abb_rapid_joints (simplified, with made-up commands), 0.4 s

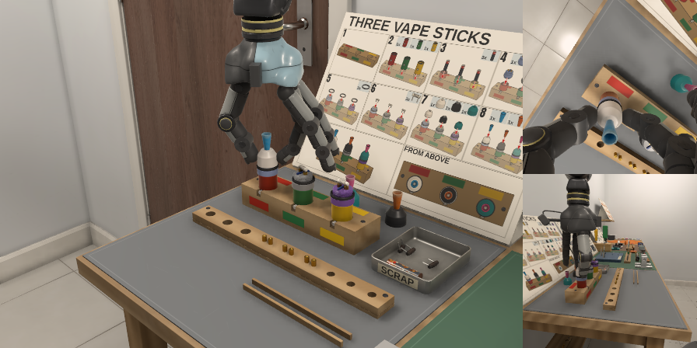R joints -27 37 -3 103 2 39 72, 662 281 100, 1 0 -100, 65 -76 1, 26, tips 0 -26 176, 30 98 175, 0 24 178, -30 98 175. Torso joints 499. Camera 145 -393 448, 54 73 -42, 79 -61 -3
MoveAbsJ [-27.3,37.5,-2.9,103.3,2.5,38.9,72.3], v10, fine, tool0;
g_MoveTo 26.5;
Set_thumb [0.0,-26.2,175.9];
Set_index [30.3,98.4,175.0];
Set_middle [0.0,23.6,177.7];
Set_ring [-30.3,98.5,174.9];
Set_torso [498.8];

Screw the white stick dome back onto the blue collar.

MoveAbsJ [-22.9,37.3,2.9,103.6,-2.9,38.7,55.6], v60, fine, tool0;
g_MoveTo 29.4;
Set_thumb [0.0,-28.2,176.1];
Set_index [30.3,99.2,174.9];
Set_middle [0.0,24.4,177.6];
Set_ring [-30.3,99.3,174.8];
